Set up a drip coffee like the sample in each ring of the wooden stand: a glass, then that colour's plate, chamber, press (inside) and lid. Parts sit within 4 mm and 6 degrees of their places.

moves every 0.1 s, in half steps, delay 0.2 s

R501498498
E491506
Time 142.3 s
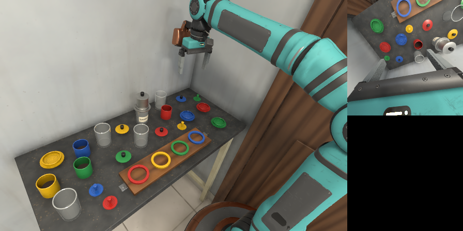C540 R529587436500600500414500448110

E472520
E454533
E451535
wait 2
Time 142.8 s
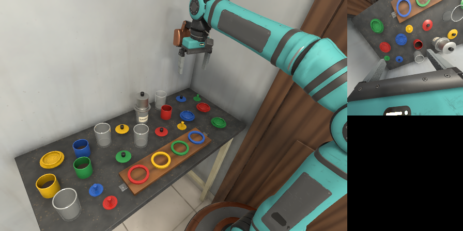C540 R529587436500600500414500448110

hold
hold
hold
hold
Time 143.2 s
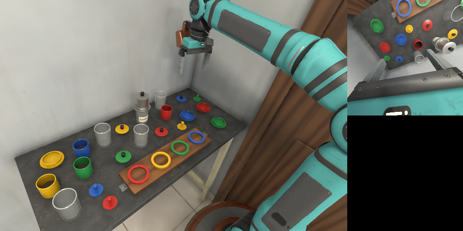C540 R529587436500600500414500448110

hold
R489508507507500504464
R476522516515500509500
R457538528526500515500
R442552538533500520500
R431558545538500523500
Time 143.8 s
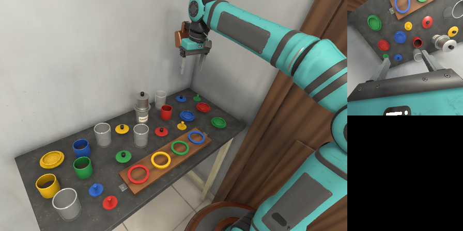C540 R527590438498600504414500448075

R427562547541500525500
R426562549543500526500
R427562547543500526500
R427566547542500527500
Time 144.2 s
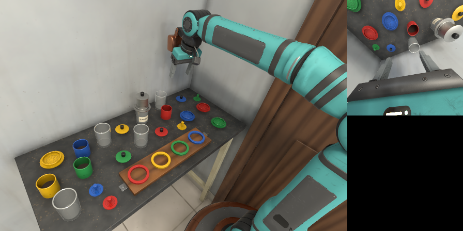C540 R516599445486596524414501449074

R433570546540500526500
R439580540537500524500
R448586532531500518500
R463580522522500513500
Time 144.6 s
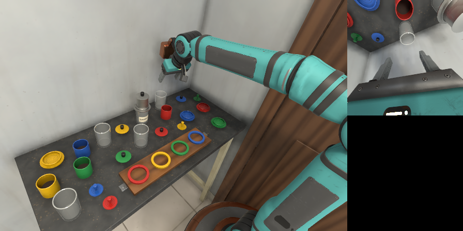C540 R504611453473585545414500449074

R479568511514498508500
R491544504
hold
hold
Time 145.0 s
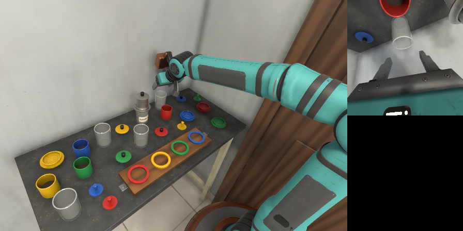C540 R498623457467577555414500449074

hold
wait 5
R504496498
R504494498
hold
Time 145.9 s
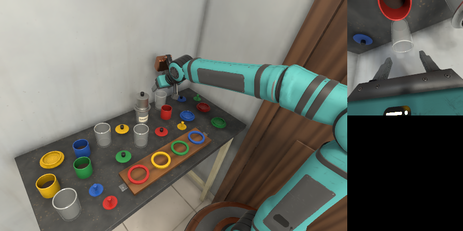C540 R498625457467577555414500448074

hold
hold
R500520500
R500542500
R500556500
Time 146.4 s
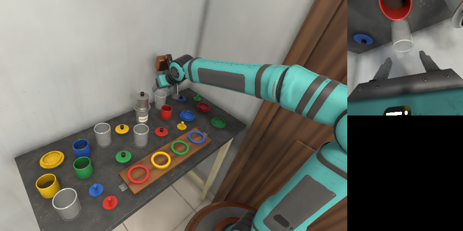C540 R498625457467577555414500448074

R501552498
R501540498
R501528498
R501516498
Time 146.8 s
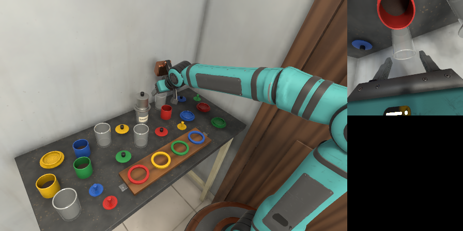C540 R498632457467577555414500448074

hold
hold
hold
hold
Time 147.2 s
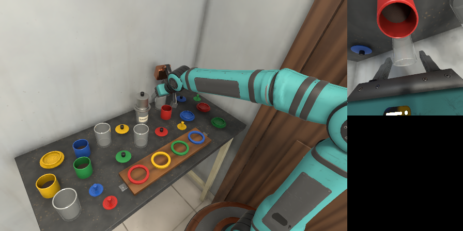C540 R498636457467577555414500448074

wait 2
R502498501500500500460
R502498501500500500460
R501498498500500500460
R501498498500500500460
R501496498500500500490
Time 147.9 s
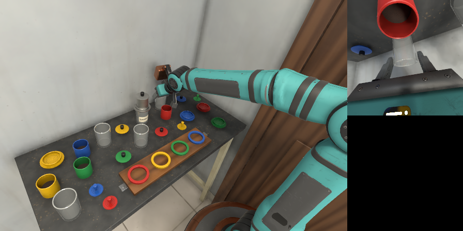C540 R498636457467577555414500448057

R501496498500500500490
R501484498500500500490
R501462498
R504432493
R507400485
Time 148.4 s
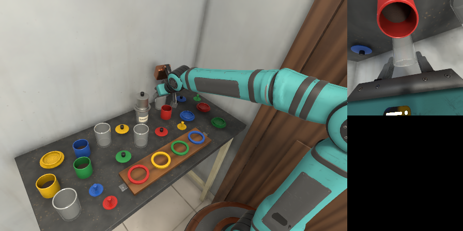C540 R498636457467577555414500448057

R513382468
R518380448
R526400427
R533426408
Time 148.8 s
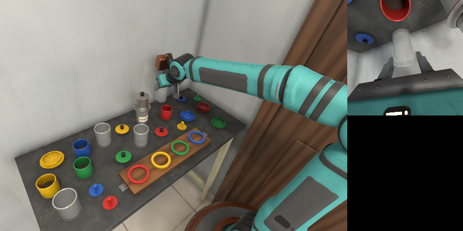C540 R499623455467577555415500448057

R539456390
R543478379
R545494371
R547506369
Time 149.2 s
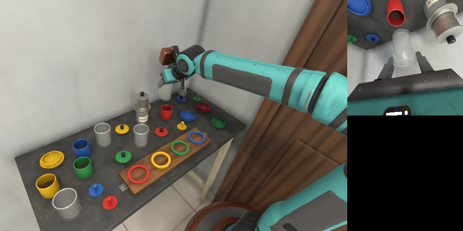C540 R504609439467577555414500448057

R548516367
R547524369
R546532369
R544538373
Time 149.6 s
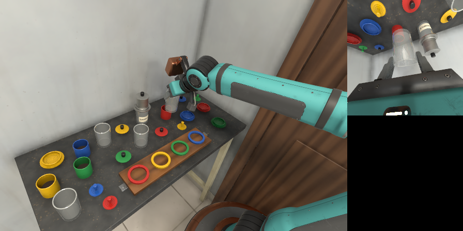C540 R511610418467576555414501448057

R543544374
R542548380
R535548400
R526548427
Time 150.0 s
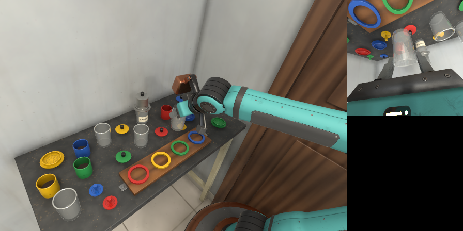C540 R518617397467576556414501448057

R514538457
R506524478
hold
hold
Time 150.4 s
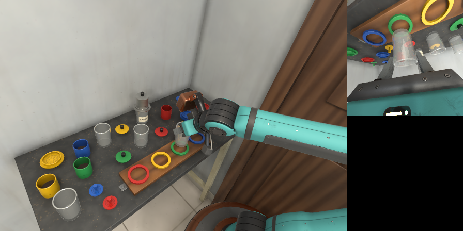C540 R523624386467576555414500448057

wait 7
R498500499
hold
hold
hold
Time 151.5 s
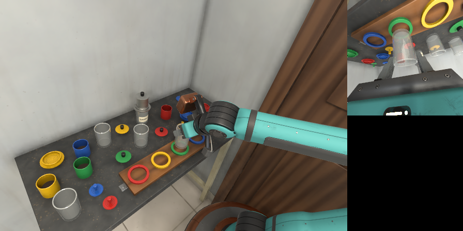C540 R523625385467577555414500448057

R500508500
R500518500
R500526500
R498526499
R498524499
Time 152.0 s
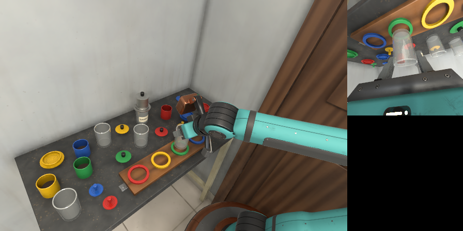C540 R523627385467577555414500448057

R498520499
R501514498
R501510498
hold
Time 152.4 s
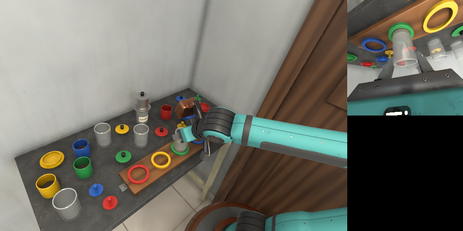C540 R522631386467577555414500448057

hold
hold
R500500500500500500517
hold
